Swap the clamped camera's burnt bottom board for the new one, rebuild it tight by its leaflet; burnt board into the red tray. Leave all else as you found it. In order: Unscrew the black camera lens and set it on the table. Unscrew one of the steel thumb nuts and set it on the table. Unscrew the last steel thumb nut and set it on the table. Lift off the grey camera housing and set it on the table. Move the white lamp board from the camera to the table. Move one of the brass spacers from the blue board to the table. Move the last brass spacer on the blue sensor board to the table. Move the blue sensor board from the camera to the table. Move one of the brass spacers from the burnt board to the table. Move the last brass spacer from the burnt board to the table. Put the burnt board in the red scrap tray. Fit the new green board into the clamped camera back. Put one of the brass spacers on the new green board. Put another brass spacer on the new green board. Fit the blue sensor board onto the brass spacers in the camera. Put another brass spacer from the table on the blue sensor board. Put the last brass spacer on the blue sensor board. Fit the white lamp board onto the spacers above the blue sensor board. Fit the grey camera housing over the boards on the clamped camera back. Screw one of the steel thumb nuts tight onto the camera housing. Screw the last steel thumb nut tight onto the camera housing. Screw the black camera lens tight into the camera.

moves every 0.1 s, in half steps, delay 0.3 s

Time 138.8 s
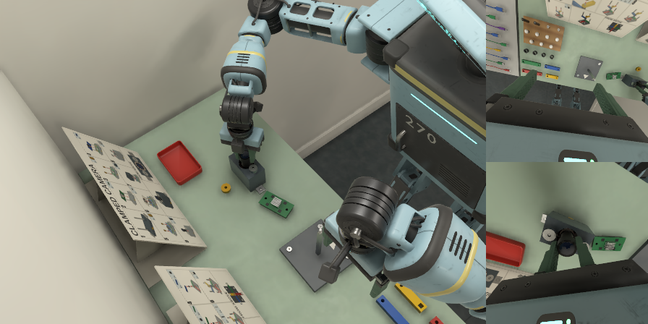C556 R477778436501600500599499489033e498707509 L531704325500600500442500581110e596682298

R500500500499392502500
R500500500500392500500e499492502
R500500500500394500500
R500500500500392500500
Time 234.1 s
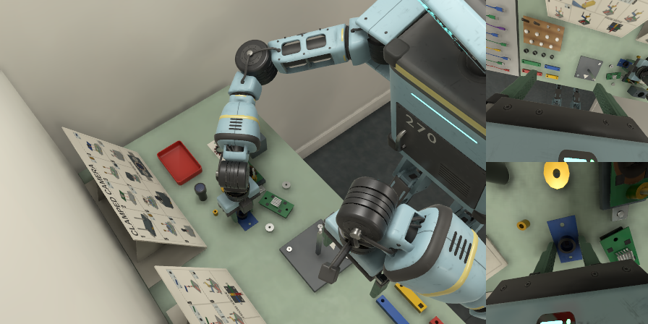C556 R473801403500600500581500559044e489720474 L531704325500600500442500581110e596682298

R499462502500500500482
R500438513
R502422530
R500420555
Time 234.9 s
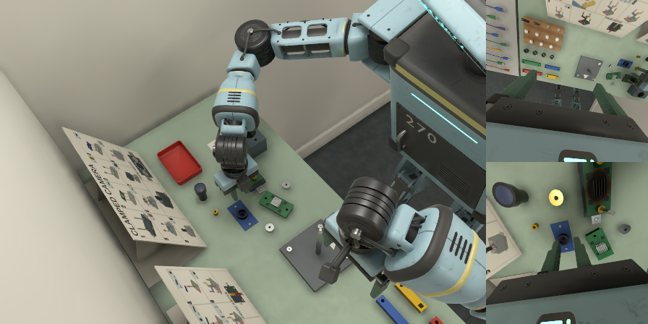C556 R473781415500600500581500559026e490711489 L531704325500600500442500581110e596682298

R497490599e539482582
R499508580
R500528555
R499550527
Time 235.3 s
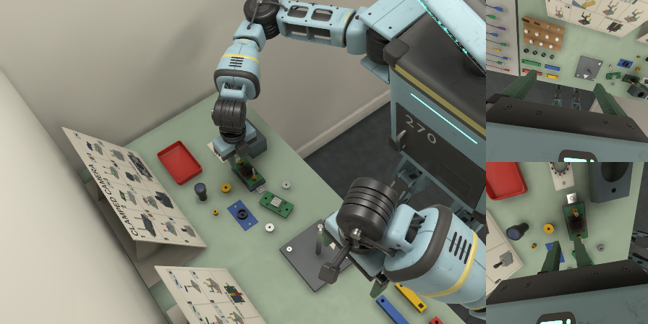C556 R472775436500600500581500559026e497706508 L532704325500600500442500581110e596682298

R499568508
R500570500
R500562500
R498540499
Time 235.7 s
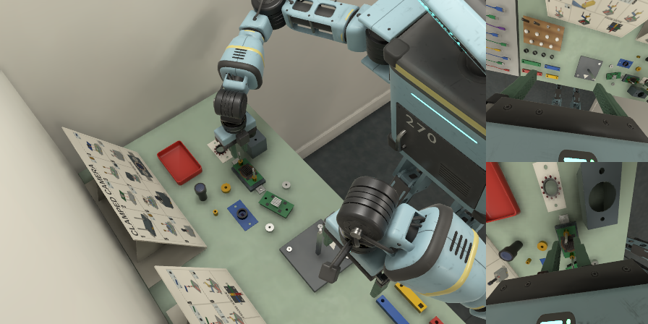C556 R472785444501600500581499559026e500708512 L531704325500600500442500581110e596682298

R498522499
hold
hold
R500500500500500500474
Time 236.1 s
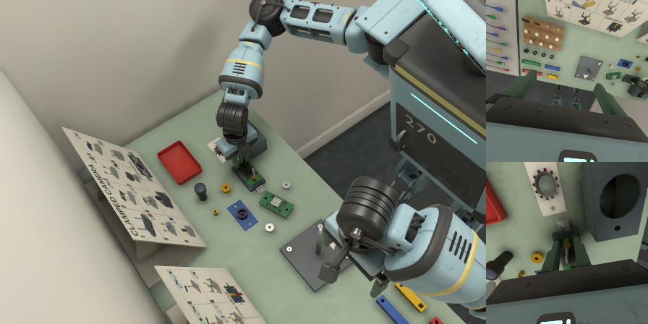C556 R472795444501600500581499559026e499711510 L531704325500600500442500581110e596682298

hold
hold
hold
hold
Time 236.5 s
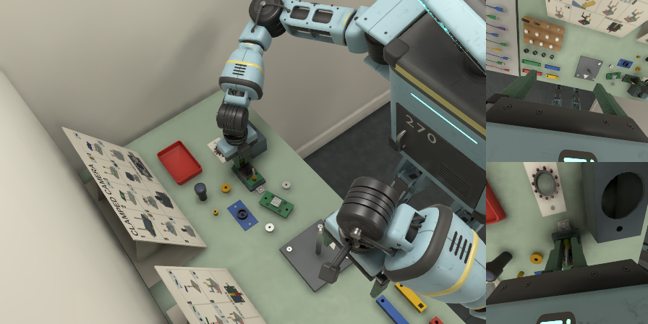C556 R472795444501600500581499559013e499711510 L531704325500600500442500581110e596682298

hold
R500486500
R502470501
R502454501
R502442501
R502436501
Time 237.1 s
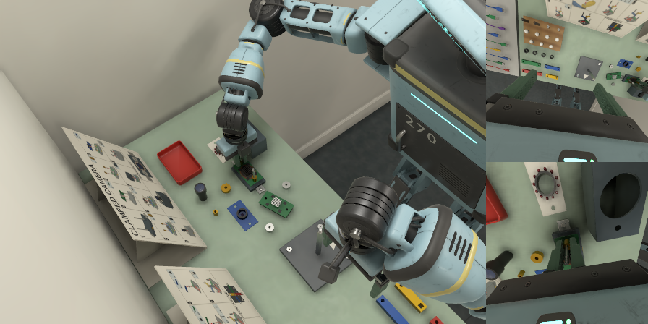C556 R472792444500600500581500559013e500710511 L531704325500600500442500581110e596682298

R499442502
R490456511
R475472523
R456490540
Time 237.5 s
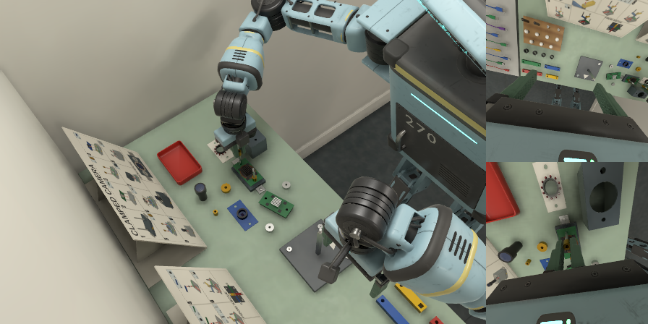C556 R472778444501600500581499559013e501706513 L531704325500600500442500581110e596682298

R443504554
R436516562
R436524562e504496506
R438530561
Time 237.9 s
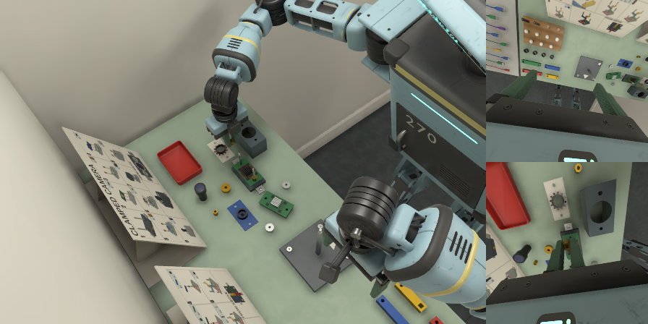C556 R462776454501600500581499559013e503705516 L531704325500600500442500581110e596682298

R437534558
R442546556
R446552551
R458560540
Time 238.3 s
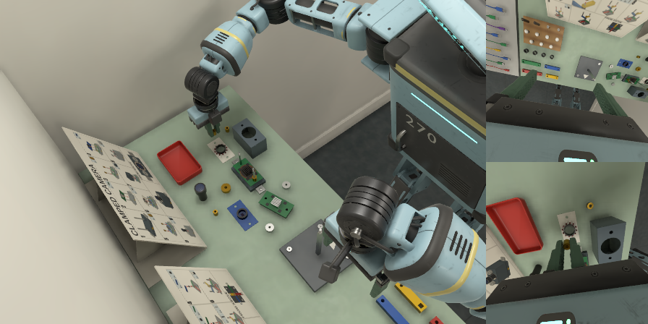C556 R448784467501600500581499559013e503706516 L531704325500600500442500581110e596682298

R471564528
R487554512
R497540503
R500526500
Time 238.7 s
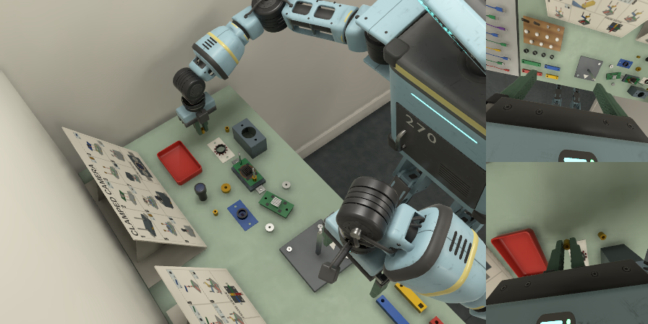C556 R440797475501600500581499559013e500710512 L531704325500600500442500581110e596682298

R501514498
R500506500
hold
hold
